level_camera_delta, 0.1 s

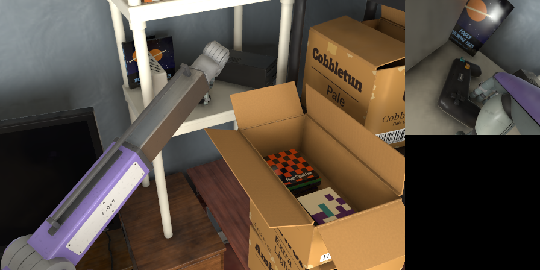R -29 643 1186, -3 100 0, -27 -1 96, 63, tips 15 8 122, 21 86 123, 4 86 123, -12 88 120, -28 88 105. Camera 669, -3 57 82, 100 5 0

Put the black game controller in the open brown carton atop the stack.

R502509503500494497491t500506500i500496500m500495500r500496500l500496502
